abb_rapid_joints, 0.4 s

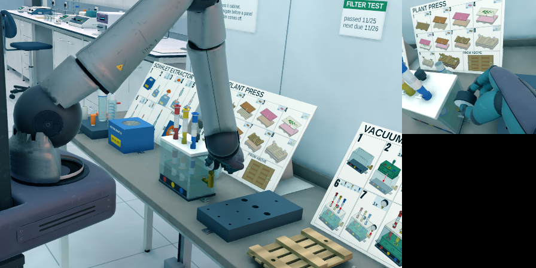R joints 33 46 16 114 -66 -37 79, 559 7 904, 17 72 -67, 97 -25 -2, 5, tips 15 32 124, 17 60 126, 6 45 62, -10 43 56, -22 42 51. Torso joints 699. Base. Camera -375 -707 1340, 74 61 -29, 65 -76 7
MoveAbsJ [33.2,46.4,15.9,114.3,-66.4,-36.8,78.9], vmax, fine, tool0;
g_MoveTo 5.0;
Set_thumb [15.4,32.3,124.0];
Set_index [16.5,59.7,125.6];
Set_middle [6.5,45.0,62.4];
Set_ring [-9.8,43.0,55.6];
Set_little [-21.7,41.6,50.7];
Set_torso [699.2];
Set_base [0.0,0.0,0.0];

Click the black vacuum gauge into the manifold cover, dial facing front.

MoveAbsJ [33.2,46.5,15.8,114.2,-66.4,-36.8,78.8], vmax, fine, tool0;
g_MoveTo 0.0;
Set_thumb [19.6,64.6,109.4];
Set_index [22.1,27.1,109.1];
Set_middle [6.5,45.0,63.4];
Set_ring [-9.8,43.0,56.6];
Set_little [-21.1,40.7,51.4];
Set_base [0.0,0.1,0.0];
